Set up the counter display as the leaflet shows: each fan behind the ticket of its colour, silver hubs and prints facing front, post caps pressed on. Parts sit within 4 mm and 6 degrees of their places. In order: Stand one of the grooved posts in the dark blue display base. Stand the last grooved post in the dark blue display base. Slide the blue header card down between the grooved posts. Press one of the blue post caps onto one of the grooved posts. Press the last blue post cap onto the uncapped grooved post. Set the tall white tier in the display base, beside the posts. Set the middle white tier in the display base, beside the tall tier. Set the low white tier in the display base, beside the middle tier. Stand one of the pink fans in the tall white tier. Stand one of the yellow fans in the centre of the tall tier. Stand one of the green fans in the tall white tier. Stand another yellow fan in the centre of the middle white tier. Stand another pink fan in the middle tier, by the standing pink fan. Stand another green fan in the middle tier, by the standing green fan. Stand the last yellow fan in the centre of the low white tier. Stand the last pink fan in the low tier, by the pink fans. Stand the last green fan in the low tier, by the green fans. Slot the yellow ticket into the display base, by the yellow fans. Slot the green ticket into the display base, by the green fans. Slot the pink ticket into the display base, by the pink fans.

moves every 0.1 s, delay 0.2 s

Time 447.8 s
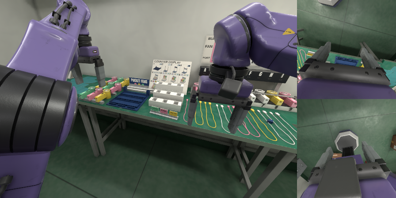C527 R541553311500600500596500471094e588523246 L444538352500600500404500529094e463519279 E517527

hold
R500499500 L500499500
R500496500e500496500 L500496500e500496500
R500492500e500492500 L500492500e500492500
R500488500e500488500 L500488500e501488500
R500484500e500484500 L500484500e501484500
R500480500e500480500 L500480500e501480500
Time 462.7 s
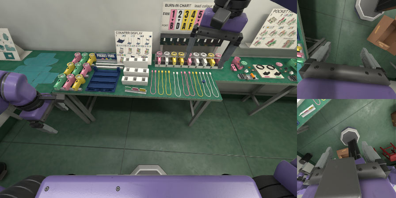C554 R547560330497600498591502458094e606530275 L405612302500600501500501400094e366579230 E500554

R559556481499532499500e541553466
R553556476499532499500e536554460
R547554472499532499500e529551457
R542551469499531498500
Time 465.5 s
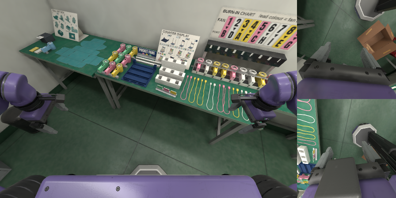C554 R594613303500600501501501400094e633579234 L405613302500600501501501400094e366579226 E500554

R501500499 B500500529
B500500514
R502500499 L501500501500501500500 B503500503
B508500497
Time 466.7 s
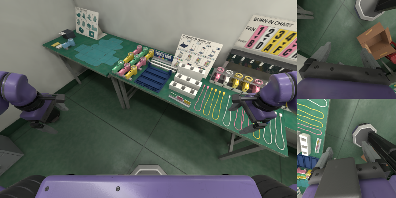C554 R595613303500600501501501400094e634580231 L405613302500600501500501400094e366579230 E500554

B564499484
B568499482
B570499481
L501500501 B572499480
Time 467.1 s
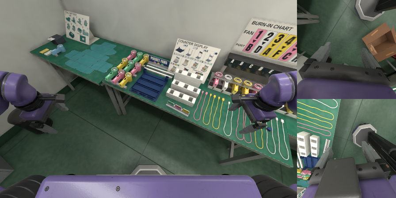C554 R595612303500600501501501400094e634580231 L405613302500600501500501400094e366579230 E500554

B574499480
B576498479
B576498479
B575498481
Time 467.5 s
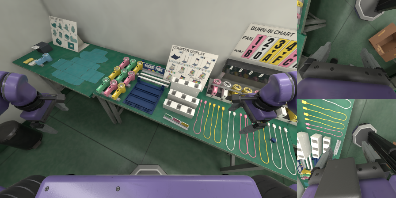C554 R594613303500600501501501400094e634580234 L405613302500600501500501400094e366579235 E500554

B573499482
B572499482
B569499482
B566499482
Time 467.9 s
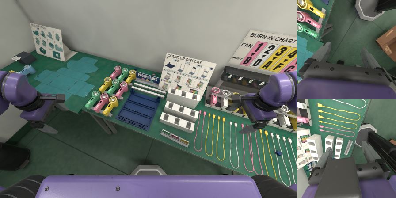C554 R594613302500600501501501400094e634579233 L405613302500600501500501400094e366579234 E500554

B562499483
B557499484
B552499486
B547499488
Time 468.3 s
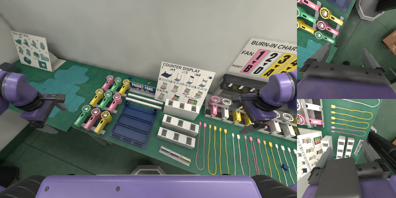C554 R595613302500600501501501400094e634579230 L405613302500600501500501400094e366579229 E500554

B541499490
B534499491
B527500494
B520500496
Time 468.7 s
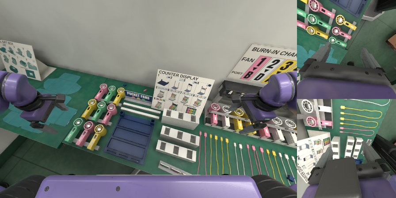C554 R594613302500600501501501400094e634579231 L405613302500600501500501400094e366579231 E500554

B513500497
hold
hold
hold
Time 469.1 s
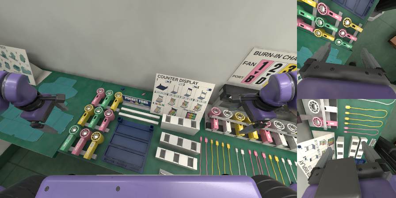C554 R594613302500600501501501400094e634579230 L405613302500600501500501400094e366579229 E500554

hold
hold
hold
L501507505500496500460
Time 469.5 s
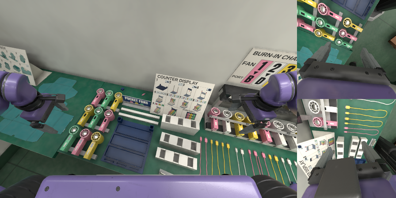C554 R594613303500600501501501400094e634580231 L405613302500600501500501400094e366579230 E500554

L502515509500491500460
L505529518500483500463
L506541526500476500500
L508551532500470500500
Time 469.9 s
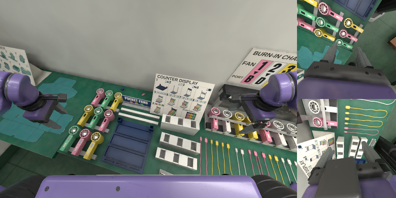C554 R594613302500600501501501400094e634580231 L405615303500600501504501400054e366579231 E500554

L508556535500468500500
L509557536500467499500
R500500500 L509558535501466499500
L509557536501466500500
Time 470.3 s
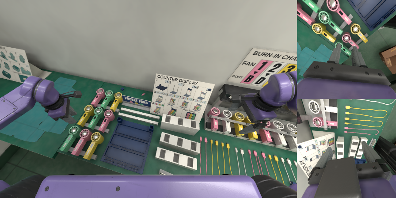C554 R594613302500600501501501400094e634580231 L408634315500600499540500408036e366573245 E500554

L509557536501466500500
L509555536501467500500
L509552533501469499500e518509545
L507542526501476499500
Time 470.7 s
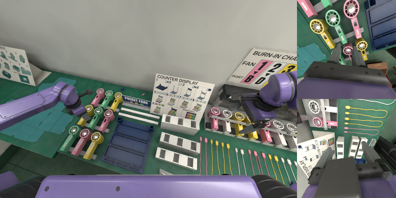C554 R594613303500600501501501400094e634580231 L411654328500600499574499432036e371569264 E500554

L505530518501483500500
L503516510502491500500
hold
hold
